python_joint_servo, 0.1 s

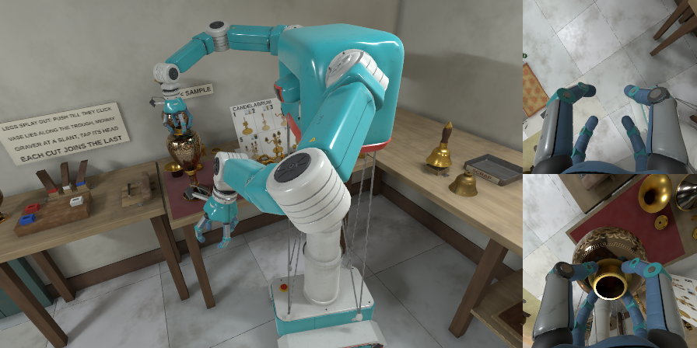R joints 88 51 -92 86 99 -73 -157, 518 -228 314, 1 0 -100, -89 -46 -1, 47, tips 0 -30 122, 30 0 122, 0 30 122, -31 0 122. L joints 49 68 -74 126 -135 69 14, 394 283 205, 34 -1 -94, 42 -90 16, 56, tips 0 35 123, 34 0 123, 0 -34 123, -34 0 123. Torso joints 597. Base. Camera 294 861 735, -6 -85 -53, -99 12 -9
right.servo_j([1.538, 0.889, -1.612, 1.497, 1.733, -1.270, -2.739])
right.gripper.move(0.047)
right.move_thumb(0.000, -0.030, 0.122)
right.move_index(0.030, 0.000, 0.122)
right.move_middle(0.000, 0.030, 0.122)
right.move_ring(-0.031, 0.000, 0.122)
left.servo_j([0.852, 1.183, -1.297, 2.201, -2.357, 1.199, 0.239])
left.gripper.move(0.056)
left.move_thumb(0.000, 0.035, 0.123)
left.move_index(0.034, 0.000, 0.123)
left.move_middle(0.000, -0.034, 0.123)
left.move_ring(-0.034, 0.000, 0.123)
torso.move(0.597)
base.move(0.000, 0.000, 0.000)

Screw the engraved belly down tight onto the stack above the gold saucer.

right.servo_j([1.537, 0.887, -1.613, 1.495, 1.732, -1.268, -2.721])
right.gripper.move(0.042)
right.move_thumb(0.000, -0.026, 0.123)
right.move_index(0.026, 0.000, 0.123)
right.move_middle(0.000, 0.026, 0.123)
right.move_ring(-0.026, 0.000, 0.123)
left.servo_j([0.853, 1.182, -1.297, 2.201, -2.356, 1.199, 0.239])
